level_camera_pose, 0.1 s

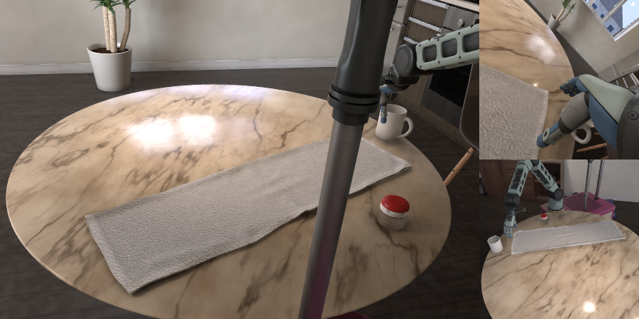R 414 474 1128, 0 100 0, -24 0 97, 81, tips 13 -12 102, 18 91 103, 3 91 104, -11 92 101, -24 90 84. Camera 1337, 3 50 87, 100 -5 0
R604618532500600500476500597081t500500500i500500500m500500500r500500500l500500500

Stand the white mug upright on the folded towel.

R609615538501600500491500600081t499500500
